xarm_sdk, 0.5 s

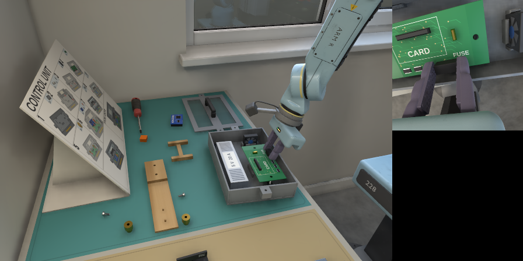R 408 -186 57, 34 -3 -94, -9 -100 0, 27. Base. Camera 739 308 495, -21 -80 -57, -97 25 1
arm.set_servo_cartesian([408.4, -186.1, 57.0, 179.9, -20.0, -5.2])
arm.set_gripper_position(318)
base.move(0.0, 0.0, 0.0)

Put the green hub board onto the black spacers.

arm.set_servo_cartesian([407.9, -183.2, 55.2, 179.9, -20.0, -6.5])
arm.set_gripper_position(257)
base.move(0.0, 0.2, 0.0)
